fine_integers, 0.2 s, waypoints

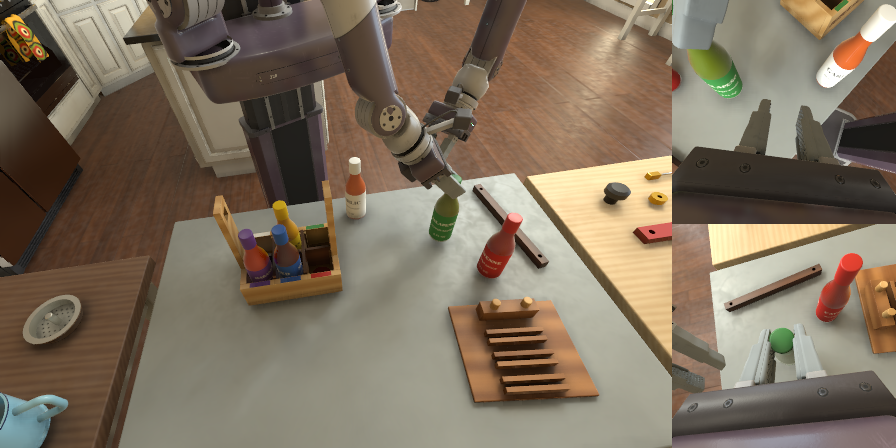R 448 119 172, 29 59 -75, 89 -45 -1, 25. L 334 158 136, 15 -65 -74, -97 -23 0, 32. Base. Camera 755 -290 614, -59 29 -75, 51 86 -7
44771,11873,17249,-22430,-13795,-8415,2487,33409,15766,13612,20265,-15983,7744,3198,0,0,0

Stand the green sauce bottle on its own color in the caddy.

45631,10343,22046,-22264,-13886,-8625,1454,33352,15745,13631,20275,-15994,7744,3198,1,8,0
